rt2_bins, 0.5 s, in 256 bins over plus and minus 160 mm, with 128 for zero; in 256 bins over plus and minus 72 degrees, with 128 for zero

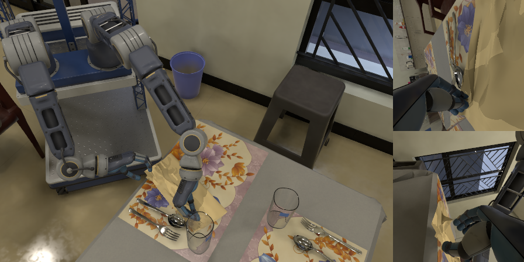R 753 168 38, 34 60 -73, -31 80 52, 34, tips 12 16 104, 18 63 105, 3 62 105, -11 63 102. L 935 282 34, 55 35 -76, -35 92 16, 0, tips 12 -37 105, 20 -44 106, 3 -34 103, -11 -38 102. Camera 1345 150 937, -60 19 -77, 28 96 2

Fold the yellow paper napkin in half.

0 134 135 129 129 129 128 200 128 135 128 128 120 128 128 120 128 128 121 128 128 127 130 128 128 128 191 125 164 139 130 101 134 127 111 132 127 117 129
